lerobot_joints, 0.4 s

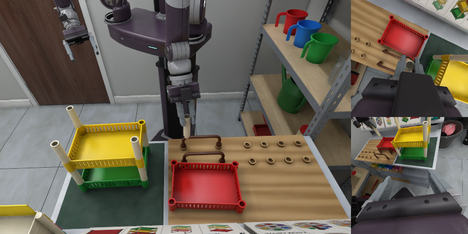R joints 53 16 39 128 69 53 3, 281 -204 325, 41 70 -59, 82 -56 -10, 94. L joints 20 12 39 121 34 -23 -9, 370 351 280, 34 35 -87, 72 -70 0, 23. Torso joints 891. Base. Camera 813 590 803, -59 -38 -71, -52 86 -3
{"right_j1.pos": 53.1, "right_j2.pos": 15.8, "right_j3.pos": 38.7, "right_j4.pos": 128.3, "right_j5.pos": 69.4, "right_j6.pos": 53.0, "right_j7.pos": 3.4, "right_grip.pos": 100, "left_j1.pos": 20.0, "left_j2.pos": 11.9, "left_j3.pos": 39.4, "left_j4.pos": 121.2, "left_j5.pos": 33.5, "left_j6.pos": -22.5, "left_j7.pos": -8.5, "left_grip.pos": 24, "t1.pos": 891.4, "forward.pos": 0.0, "left.pos": 0.0, "turn_left.pos": 0.0}

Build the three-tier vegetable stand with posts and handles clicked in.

{"right_j1.pos": 53.1, "right_j2.pos": 15.8, "right_j3.pos": 38.7, "right_j4.pos": 128.3, "right_j5.pos": 69.3, "right_j6.pos": 53.1, "right_j7.pos": 3.5, "right_grip.pos": 100, "left_j1.pos": 0.9, "left_j2.pos": 10.2, "left_j3.pos": 34.7, "left_j4.pos": 126.4, "left_j5.pos": 43.2, "left_j6.pos": -21.6, "left_j7.pos": -11.0, "left_grip.pos": 0, "t1.pos": 891.4, "forward.pos": 0.0, "left.pos": 0.0, "turn_left.pos": 0.0}
